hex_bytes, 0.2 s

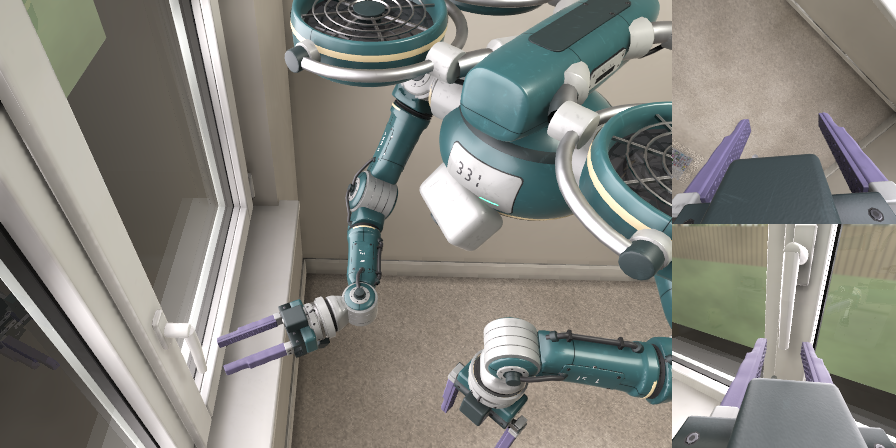R -173 754 406, -93 8 -36, -36 0 93, 40. L 198 762 293, 0 100 0, -69 0 73, 80. Camera 1974, 0 74 67, 100 0 0

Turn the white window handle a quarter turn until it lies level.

7FF800903800800800800800800800800800800000
